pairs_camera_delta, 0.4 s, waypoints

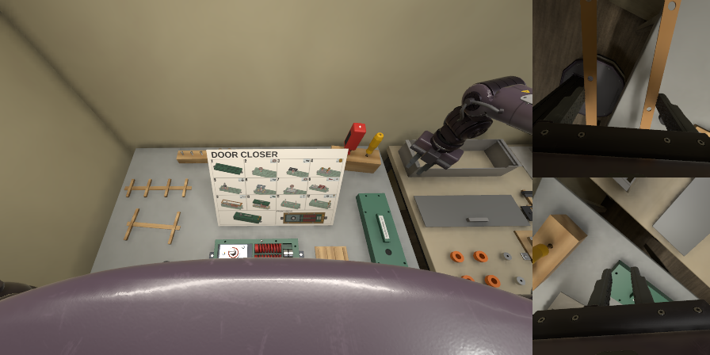R 490 -33 698, 0 49 87, 71 62 -35, 26. L -378 373 571, 0 50 86, -32 -82 48, 99. Base. Head 0 60. Camera 769, 0 -50 -87

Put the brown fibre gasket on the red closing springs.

R: position x=+0 y=+0 z=+0 rotation rx=+0.0 ry=-0.1 rz=+0.1 | L: position x=+79 y=-115 z=+42 rotation rx=-0.1 ry=+3.1 rz=+5.1 grip=-10 | base forward=+0 left=+0 turn_left=+0.0 | head pan=+0.0 tilt=-0.1
